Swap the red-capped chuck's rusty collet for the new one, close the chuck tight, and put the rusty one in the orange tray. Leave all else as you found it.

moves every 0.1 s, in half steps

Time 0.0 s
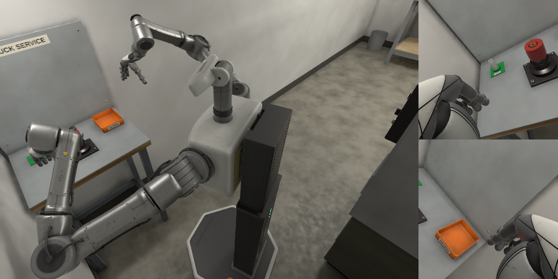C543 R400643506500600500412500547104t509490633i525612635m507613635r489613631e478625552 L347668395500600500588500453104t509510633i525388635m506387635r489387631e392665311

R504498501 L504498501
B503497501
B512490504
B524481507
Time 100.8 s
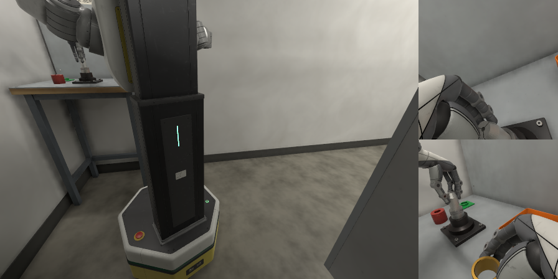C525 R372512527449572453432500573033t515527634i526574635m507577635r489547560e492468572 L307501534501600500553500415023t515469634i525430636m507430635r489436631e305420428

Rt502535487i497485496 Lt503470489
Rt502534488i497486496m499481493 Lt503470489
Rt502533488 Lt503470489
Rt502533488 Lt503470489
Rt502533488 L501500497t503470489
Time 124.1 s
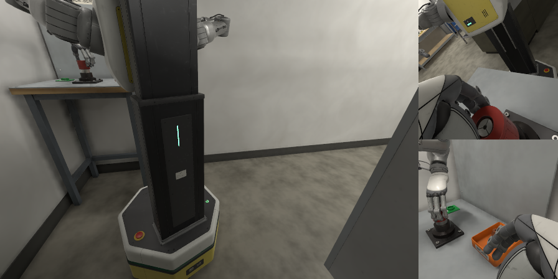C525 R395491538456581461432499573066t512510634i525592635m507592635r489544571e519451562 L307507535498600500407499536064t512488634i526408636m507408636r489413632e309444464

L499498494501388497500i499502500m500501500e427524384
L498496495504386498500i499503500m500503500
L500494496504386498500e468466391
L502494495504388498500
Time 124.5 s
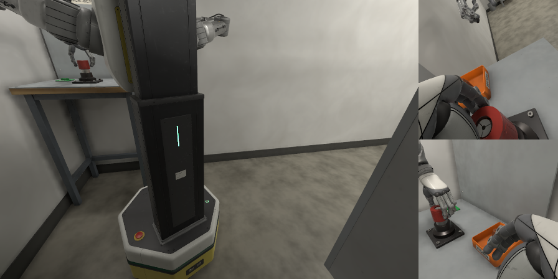C525 R395491537456581461432499573066t512510634i525592635m507592635r489544571e519451562 L306507535499600498415498448064t512489634i525410635m507410636r489409632e298442441

L503496497504392498500e506432427
L501498497504400498500
L502498499504410500500e545402484
L504498498503430501500
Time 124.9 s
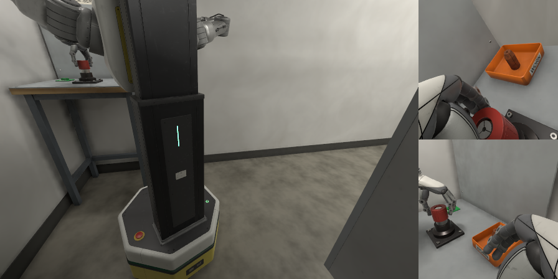C525 R395491537456581461432499573066t512510634i525592635m507592635r489544571e519451562 L306507535500600499472499404063t512489634i525410635m507410636r489409632e302425430

L505496496503450501500
L503498497503460501500e571420540
L498498496501464502500e560438536
L498496496500464500500e524478513
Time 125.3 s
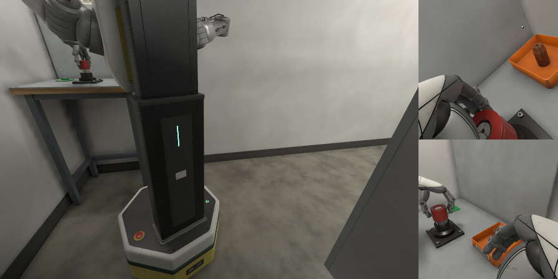C525 R395491537456581461432499573066t512510634i525592635m507592635r489544571e519451562 L306507534500600500504500400063t512489634i525410635m507410636r489409632e315409435

L500500496500464500500e489512494
L502502495500450500500e461540482
L501500497501422502500e449562488
L499498498503398501500e456568514
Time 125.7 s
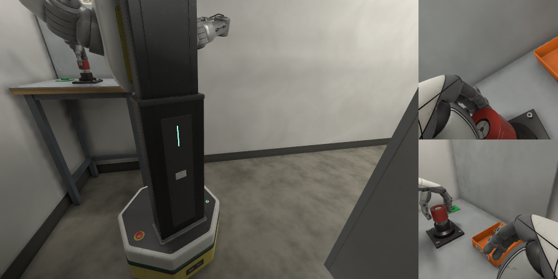C525 R395491537456581461432499573066t512510634i525592635m507592635r489544571e519451562 L307507534500600499542499409063t512489634i525410635m507410636r489409632e309415432

L499496498503390501500e482546548
L502498499500390500500
L504498500498388501500
L506498499498388501500e562486608
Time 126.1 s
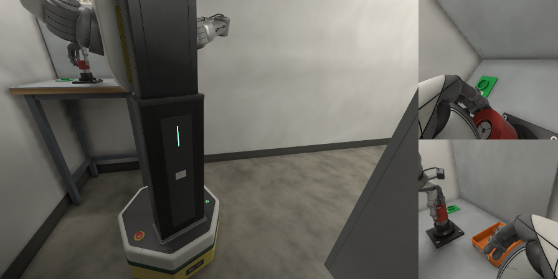C525 R395491537456581461432499573066t512510634i525592635m507592635r489544571e519451562 L306507534501600501595499469063t512489634i525410635m507410636r489409632e310420445

L505498498496390502500
L504498498496388502500
L504500498498388501500e558520599
L505502498497388499500e559524592
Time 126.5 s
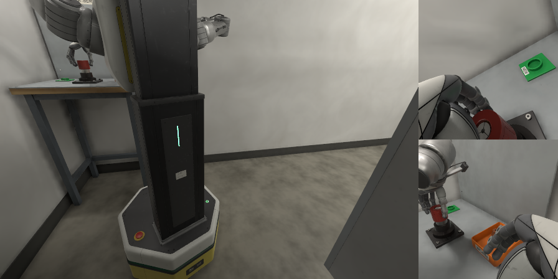C525 R395491538456581461432499574066t512510634i525592635m507592635r489544571e519451562 L306507534500600501588499548063t512489634i525410635m507410636r489409632e322420464

L505500498497388499500
L506498499497410499500e536538565
L504500498497454499500
L503498497499486498500
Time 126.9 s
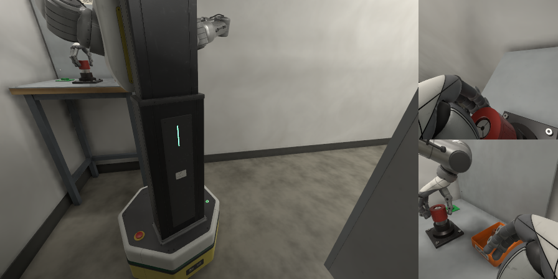C525 R395491538456581461432499574066t512510634i525592635m507592635r489544571e519451562 L307507534500600500544500590063t512489634i525410635m507410636r489409632e329425475

L501498497
L501498497
L501500497500502500500t501497501i500503500m500504500r500503500
L499498498500504500500t501493501i500506500m500507500r500507500
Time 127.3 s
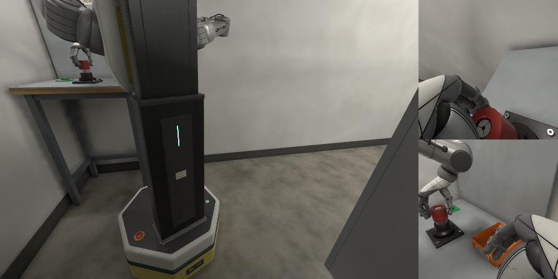C525 R395491538456581461432499574066t512510634i525592635m507592635r489544571e519451562 L307507534500600500544500590062t512489634i525410635m507411636r489410632e329425475

L499498498500506500500t502490501i500509500m500510500r500510500
L501498497500510500500t502489500i500511500r500511500
L501498497500520500500t500497499i500503500m500502499r500504500
L499498498500538500500t501482496i499510498m500506497
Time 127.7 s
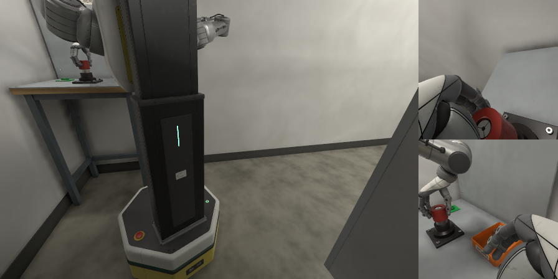C525 R395491537456581461432499573066t512510634i525592635m507592635r489544571e519451562 L307507534500600500551500586052t513483635i525415636m507416636r489421632e329424474

L499498498500562500500t503467491i498518496m500510496
L498498496502588499500t503461488i498522495m500513496e476470452
L498496496502604499500t504461488i499524495m500515497r500501500
L497496497502610499500t503462488i499525495r500503500
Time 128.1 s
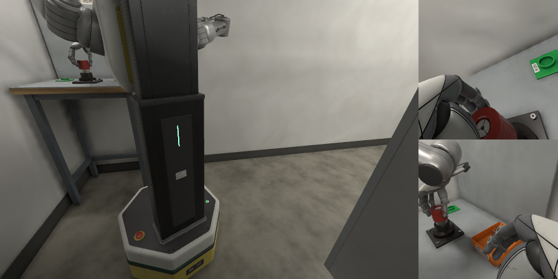C525 R396491537456581461432498573066t512510634i525592635m507592635r489544571e519451562 L307507534500600499590500543049t513481634i525415635m506416635r489420632e324418464

L497498497502612499500t503462488m500515497e446490415
L497498499502612499500t503461488i498524495
L497498499502610499500t503460488
L497498499501610497500t503460488e438526403
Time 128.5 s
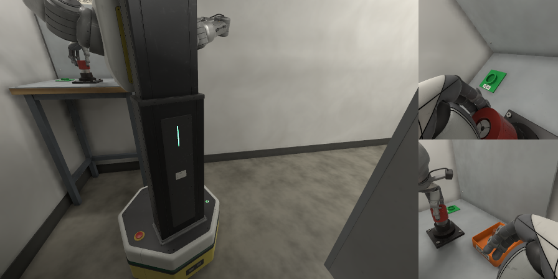C525 R395491537456581461432498573066t512510634i525592635m507592635r489544571e519451562 L307507534499600499593500463049t513482634i525417636m506417636r489423632e312418445

L498498501501610497500t503460487
L500498500501612497500t503460487
L500498500503604497500t503460487e462538436
L500498500503588497500t503460487
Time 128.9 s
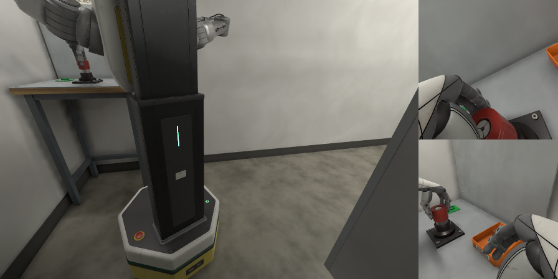C525 R395491537456581461432499573066t512510634i525592635m507592635r489544571e519451562 L306507534499600499538499408049t513482634i525417636m506417635r489423632e302424428

L500498500501576497500t503460488
L499498503500572500500t503460488e487524501
L499498503500572500500t503460488e470560502
L501498502499572498500t503460488i498522495m500512497e460590509
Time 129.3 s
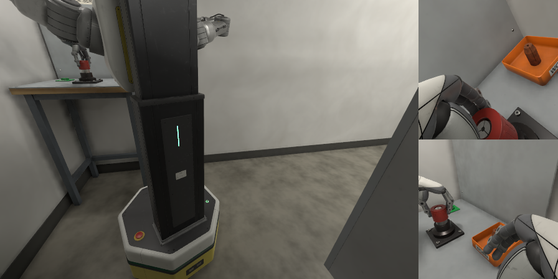C525 R395491537456581461432498574066t512510634i525592635m507592635r489544571e519451562 L306507534499600500484500401049t513482634i525417636m506417636r489423632e299431425

L501498502499580498500t503461488i498521495e463600526
L501498502499594498500t503462488
L503498501499606498500t503462489
L503498501497612497500t503462489
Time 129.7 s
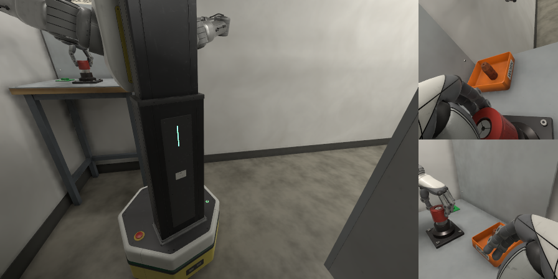C525 R395491537456581461432498574066t512510634i525592635m507592635r489544571e519451562 L306507534499600501427500432049t513482634i526417635m506417636r489423632e293448433

L503498501497612497500t503462489
L504498500497612499500t503462489i497522495e542532626
L504500500498612501500t503462489e556516628
L504500500496614502500t503462488i497524494m500514496
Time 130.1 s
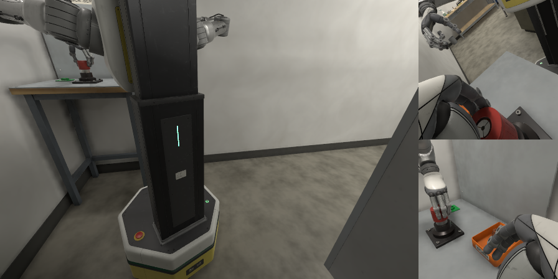C525 R395491537456581461432499574066t512510634i525592635m507592635r489544571e519451562 L306507534500600502400500507049t513481634i525416635m506416636r489423632e300455455

L504500500496610502500t503462488e569508614
L506500499496598502500t503462488e575466591
L505500498497588503500t503462488e580432575
L503498497497562503500t503462488e564446554
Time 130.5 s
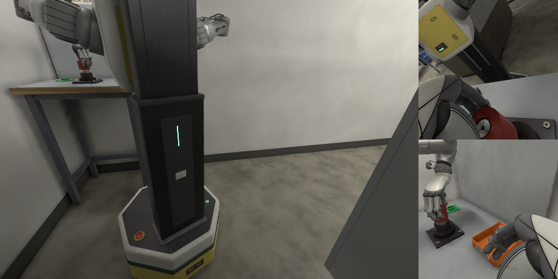C525 R395491537456581461432499573066t512510634i525592635m507592635r489544571e519451562 L307507535501600502430500572048t513481634i525416635m506417635r489423632e313449473

L503498497497528503500t503462488
Lt502462488
Lt502462488
Lt502466490i498522495m500513497
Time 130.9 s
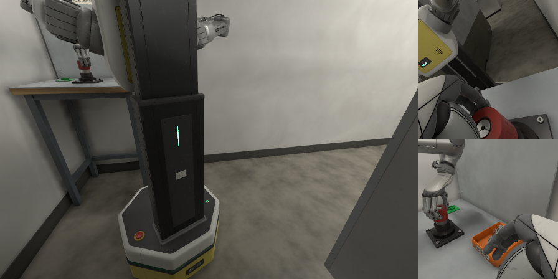C525 R395491537456581461432499573066t512510634i525592635m507592635r489544571e519451562 L307507534501600501440500580049t513481634i525416635m506417635r489423632e317446475

Lt500484497i499510499m500506499
L503498497498496501500t500500499i500499500m500500501
L501498497500492500500t500501500m500499500r500499500
L501498497500488500500i500499500
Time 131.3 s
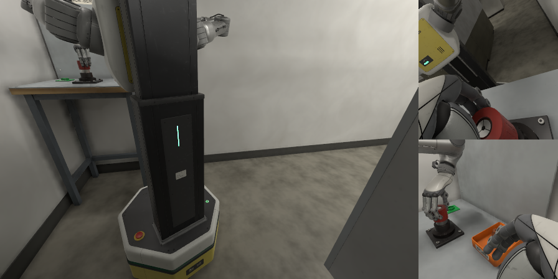C525 R395491538456581461432499573066t512510634i525592635m507592635r489544571e519451562 L307507535500600500438500578052t513483634i526414635m506415636r489423632e317446475

L501498497500474500500i500499500m500499499r500498500
L501498497501456502500t500501500i500499500m500498500r500497500
L498498496501430502500t499504500i499495500m500494500r500493500e478492471
L498500495500406500500t499508500i499492500m500493500r500488500
